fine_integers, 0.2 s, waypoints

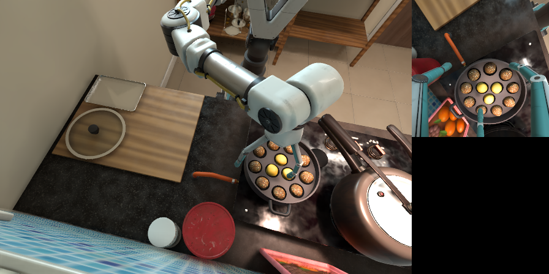R 651 -7 184, 1 0 -100, -42 91 0, 158, tips 0 -86 200, 74 43 200, -73 42 200. Base. Camera 909 -160 759, -46 -4 -89, -13 99 2
65085,-676,18392,-6814,30611,-20,15809,0,-8584,19963,7432,4301,19999,-7332,4226,19995,0,0,0

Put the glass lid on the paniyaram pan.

64174,-7869,18270,-6831,30663,-25,13844,0,-7383,19964,6532,3801,19999,-6432,3726,19995,-10,4,1
